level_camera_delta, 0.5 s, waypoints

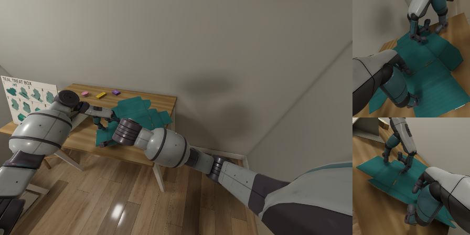R -252 550 390, -5 99 12, -36 -13 92, 20, tips 22 30 132, 25 86 135, 8 54 93. L -409 565 477, 0 100 2, -93 1 -38, 47, tips 21 -12 152, 21 -104 154, 8 -54 93. Base. Head -24 46. Camera 586, 0 72 70, 100 0 0

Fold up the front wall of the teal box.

R483484539500500500490t505509499i500500500m500500500 L500520499498502501497t498496501i502498501m499500500 B500500500
